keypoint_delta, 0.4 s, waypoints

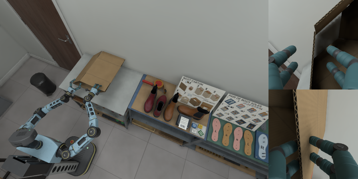R -367 1291 699, 37 29 88, 11 -96 27, 0, tips 19 -15 128, 19 -1 127, -19 -1 127, -19 -15 129. L -628 1343 766, 52 -17 84, 68 67 -29, 57, tips 19 33 131, 19 -40 131, -19 -40 131, -19 36 131. Base. Camera 1482, 0 89 45, 100 0 0

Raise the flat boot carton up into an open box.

R500500500500500500499500500t500513495i500481487m500480486r500526485 L512500529491491505511510496t500492500i500508500m500508500r500492500 B500500500
